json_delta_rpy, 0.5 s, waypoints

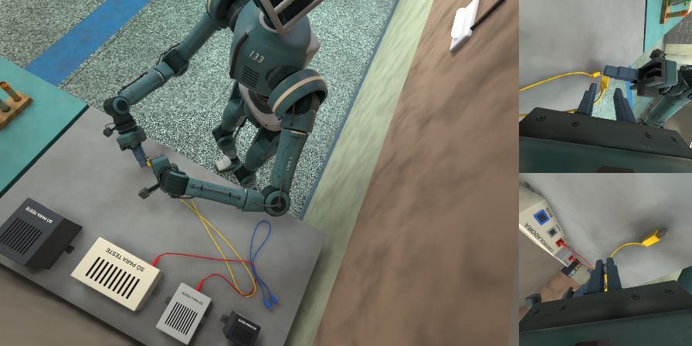R 530 70 95, -1 75 -67, -47 -59 -65, 7. L 503 123 141, 15 -68 -72, -5 -73 68, 31. Base. Camera 528 556 1091, -33 -24 -91, -85 49 18

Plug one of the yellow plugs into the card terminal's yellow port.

{"right": {"position": {"x": -0.1, "y": 0.6, "z": 0.7}, "rotation": {"roll": 0.0, "pitch": -0.1, "yaw": 0.1}, "grip": 0.00}, "left": {"position": {"x": 0.0, "y": -29.1, "z": -33.6}}, "base": {"forward": 0.1, "left": 0.1, "turn_left": 0.0}}
